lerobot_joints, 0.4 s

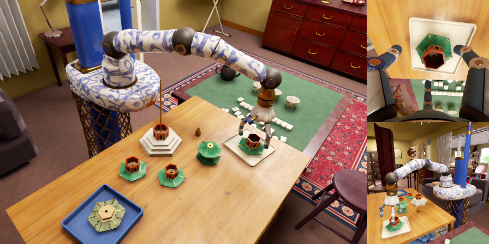R joints -13 68 19 44 -22 66 -119, 687 207 89, 9 -2 -100, -83 54 -9, 115, tips 0 -66 147, 56 33 147, -57 33 147. Torso joints 583. Base. Camera 930 -557 757, -49 59 -64, 73 68 5
{"j1.pos": -12.8, "j2.pos": 68.1, "j3.pos": 18.5, "j4.pos": 43.6, "j5.pos": -22.1, "j6.pos": 66.0, "j7.pos": -119.3, "grip.pos": 81, "thumb_x.pos": 0.0, "thumb_y.pos": -65.6, "thumb_z.pos": 147.2, "index_x.pos": 56.5, "index_y.pos": 32.8, "index_z.pos": 147.3, "middle_x.pos": -56.8, "middle_y.pos": 33.0, "middle_z.pos": 147.4, "t1.pos": 582.6, "forward.pos": 0.0, "left.pos": 0.0, "turn_left.pos": 0.0}

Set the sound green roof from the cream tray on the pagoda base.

{"j1.pos": -12.7, "j2.pos": 69.7, "j3.pos": 19.9, "j4.pos": 40.1, "j5.pos": -25.6, "j6.pos": 66.4, "j7.pos": -133.8, "grip.pos": 92, "thumb_x.pos": 0.0, "thumb_y.pos": -72.9, "thumb_z.pos": 146.1, "index_x.pos": 63.7, "index_y.pos": 37.1, "index_z.pos": 146.1, "middle_x.pos": -63.5, "middle_y.pos": 36.9, "middle_z.pos": 146.3, "t1.pos": 582.6, "forward.pos": 0.0, "left.pos": 0.0, "turn_left.pos": 0.0}
